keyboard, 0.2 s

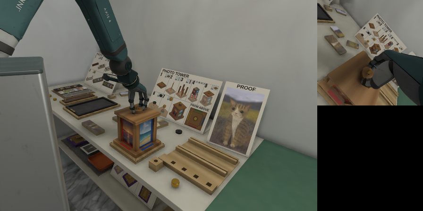R -73 346 773, 0 100 -1, 55 0 84, 35, tips 15 21 124, 21 71 126, 4 70 125. Base. Camera 535, 2 39 92, 100 -5 0

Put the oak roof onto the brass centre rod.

> f5 x15
